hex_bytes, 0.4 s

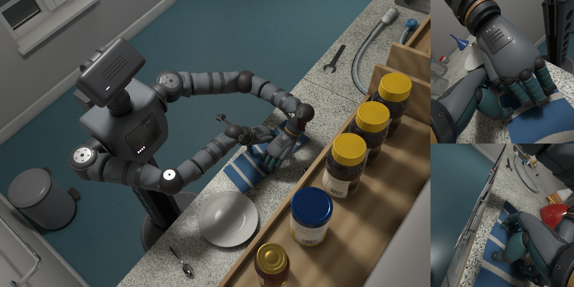R 0 1189 798, 2 100 1, 79 -2 61, 63, tips 15 8 124, 21 85 125, 4 85 125, -13 86 122, -27 85 110. L 51 1189 733, -5 100 3, 79 2 61, 62, tips 15 -8 124, 21 -85 125, 4 -85 125, -12 -86 121, -28 -88 109. Camera 2136, -11 82 56, 99 14 0

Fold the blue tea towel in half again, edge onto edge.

7FF7F482D8008008005838008008008008008008008008008008008008008008008008008228008008005A5800800800800800800800800800800800800800800800
